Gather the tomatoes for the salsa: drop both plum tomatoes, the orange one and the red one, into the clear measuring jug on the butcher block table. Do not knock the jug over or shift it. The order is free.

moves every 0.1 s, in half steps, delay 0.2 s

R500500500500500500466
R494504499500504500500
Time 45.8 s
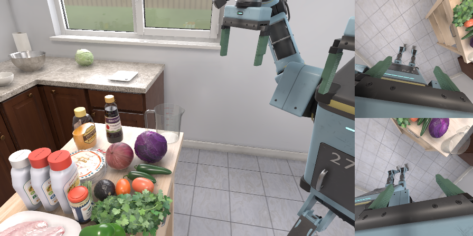C529 R542538403500600500442500582110e579508466 L578538335500600500442500581110e614520277

R488510497500512500500e487502499
R477518492500520500500e476506498
R465526489500528500500e466508495
R459530488500534500500e461512494
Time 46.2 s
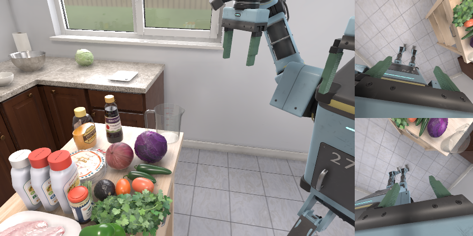C529 R539540402500600500449500586076e576508466 L578538335500600500442500581110e614520277

R458532486500536500500e470504490
R458534486500538500500
R458532486500538500500
R458532486500538500500e471504487
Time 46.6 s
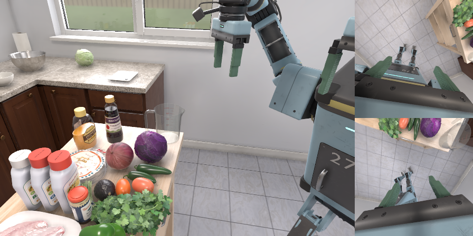C529 R530547400500600500474500597076e570509463 L578538335500600500442500581110e614520277

R458534486500538500500e466508488
R455536486498536501500e474500482
R457534485500536503500e471504484
R458532486501538502500e467508485
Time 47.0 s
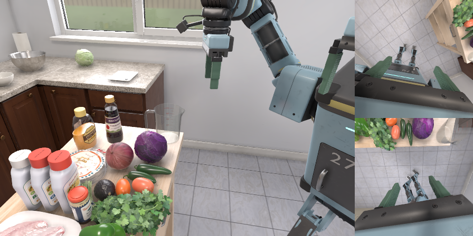C529 R522554397501600500499500600076e565509461 L578538335500600500442500581110e614520277

R458532486500538500500e469508481
R455534486500538500500e465512483
R458534486500536500500e467510482
R458532486498538501500
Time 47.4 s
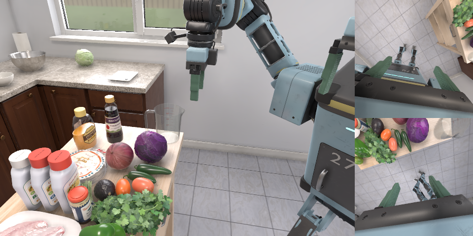C529 R511562393500600501531499595076e556511455 L578538335500600500442500581110e614520277

R457534485498538501500e470508480
R457532485500536500500e466514480
R456534488500536500500
R456534488500538500500
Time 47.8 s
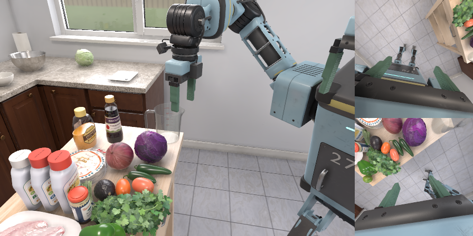C529 R501569390500600500557500582076e550513450 L578538335500600500442500581110e614520277

R458532486500538500500e471514474
R458532486498536501500e467520479
R456534488498536501500e469518478
R457532485498538501500e468520476
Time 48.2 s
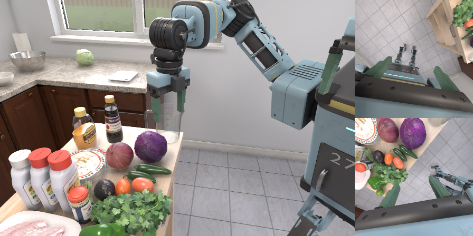C529 R493576388501600500576499565076e545514445 L578538335500600500442500581110e614520277

R458536486500538500500e467522472
R457534485500538500500e472516468
R457532485501536502500e472520471
R458534486501536502500e470526472
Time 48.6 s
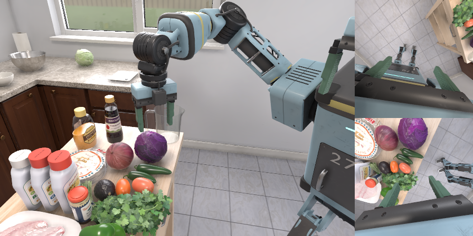C529 R482584384501600500593500538076e537519438 L578538335500600500442500581110e614520277

R456536488500538500500e473526470
R455532486498538501500e472530471
R458532486498536501500e474528472
R461534487500536500500e473532470
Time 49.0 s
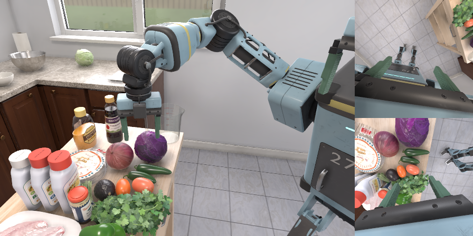C529 R473592381500600500600500510076e530525431 L578538335500600500442500581110e614520277

R461534487500538500500e473536470
R462538488500538500500
R465540489500538500500
R469538488500536503500e482532479
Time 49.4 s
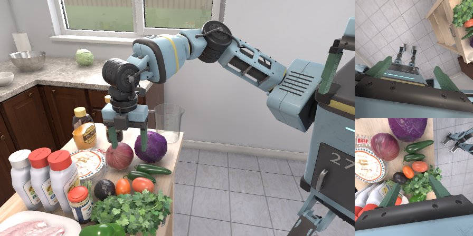C529 R465599379501600500599499484076e526531426 L578538335500600500442500581110e614520277

R474542492501536502500e484534482
R483546497500536500500e487528485
R492548499500534500500
R497540500500528500500
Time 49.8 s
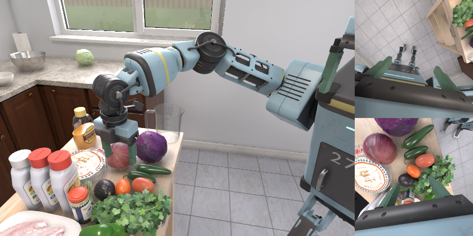C529 R458609377500600500589500454076e521539419 L578538336500600500442500581110e614520277

R499524498498518501500
R502516499500510500500
R501506502500504500500
R500500500
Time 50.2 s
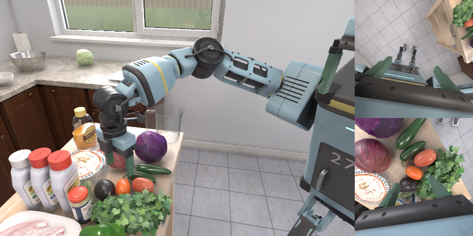C529 R458615376500600500581500441076e520542418 L578538335500600500442500581110e614520277

hold
R500500500500500500497
R501512502
R504530502500500500497
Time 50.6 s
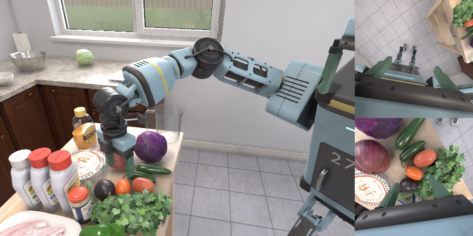C529 R458616376500600500581500441075e520541418 L578538335500600500442500581110e614520277

R504548502
R504562502
R501566502
R500560500
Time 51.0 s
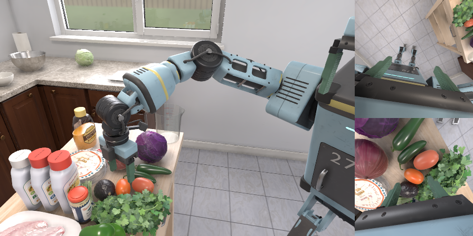C529 R459623377500600500581500441070e519544419 L578538335500600500442500581110e614520277

R500548500
R500538500500500500497
R500524500
hold
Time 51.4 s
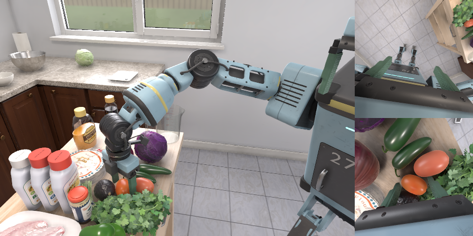C529 R459637377500600500581500441067e517550417 L578538335500600500442500581110e614520277

hold
R500500500500500500497
hold
R500500500500500500497
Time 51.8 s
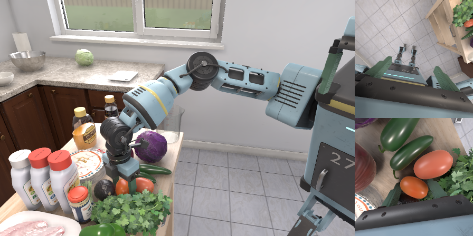C529 R459638377500600500581500441064e517551416 L578538335500600500442500581110e614520277

hold
R500500500500500500497
hold
R500500500500500500497
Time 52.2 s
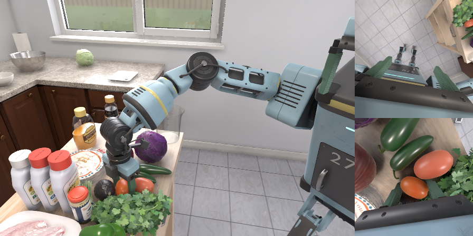C529 R459638377500600500581500441059e517551416 L578538335500600500442500581110e614520277

hold
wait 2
R500480500
R500458500
R502434499
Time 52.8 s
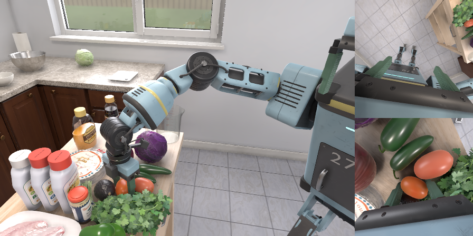C529 R459638377500600500581500441058e517551416 L578538335500600500442500581110e614520277

R502420499
R500408500500496500500
R500404503500492500500e512466513
R504402512500490500500
